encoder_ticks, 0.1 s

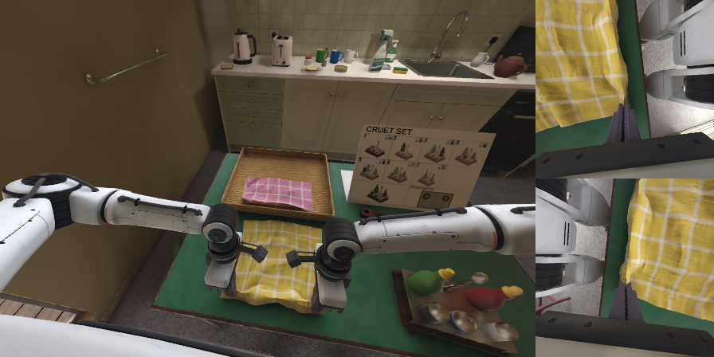R joints 79 29 -114 117 83 -68 -3, 260 -98 23, -25 0 -97, 97 2 -25, 2. L joints 65 40 -99 120 75 -81 -7, 256 134 22, -25 -1 -97, -97 -2 25, 2. Torso joints 384. Base. Head 9 46. Camera 150 13 594, 69 11 -72, 16 -99 0
2952,2381,749,3375,2989,1270,2015,2,2786,2503,924,3414,2901,1132,1966,2,384,0,0,2048,2153,2568

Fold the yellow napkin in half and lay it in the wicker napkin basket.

2952,2381,749,3374,2988,1271,2014,25,2786,2503,924,3413,2901,1133,1965,25,384,0,0,2048,2154,2568
